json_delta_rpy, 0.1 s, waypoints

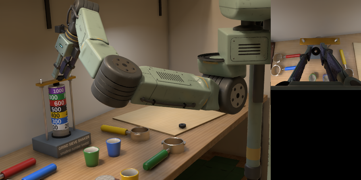R 739 -152 289, 49 -34 -80, -57 -82 0, 26. Base. Camera 352 1058 509, 11 -97 -23, -99 -10 -5

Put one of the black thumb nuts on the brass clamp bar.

{"arm": {"position": {"x": 39.6, "y": 26.4, "z": 14.1}, "rotation": {"roll": 0.2, "pitch": -0.4, "yaw": 0.7}, "grip": 0.14}, "base": {"forward": -0.3, "left": -0.5, "turn_left": 0.0}}
